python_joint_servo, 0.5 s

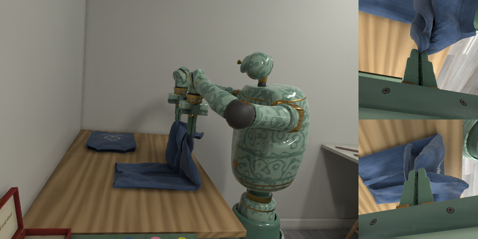R joints 112 35 -86 110 145 -120 27, 439 -128 1062, -1 0 -100, -100 0 1, 3. L joints 102 35 -74 112 148 -133 38, 433 130 1061, 0 0 -100, -100 1 0, 3. Torso joints 289. Base. Camera 712 1197 1319, -20 -96 -19, -98 19 11
right.servo_j([1.956, 0.614, -1.503, 1.919, 2.530, -2.092, 0.473])
right.gripper.move(0.003)
left.servo_j([1.788, 0.604, -1.298, 1.953, 2.586, -2.324, 0.655])
left.gripper.move(0.003)
torso.move(0.289)
base.move(0.000, 0.000, 0.000)

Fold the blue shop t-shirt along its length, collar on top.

right.servo_j([1.957, 0.615, -1.503, 1.920, 2.529, -2.092, 0.473])
right.gripper.move(0.001)
left.servo_j([1.789, 0.604, -1.298, 1.954, 2.587, -2.324, 0.656])
left.gripper.move(0.001)
base.move(0.048, 0.000, 0.000)
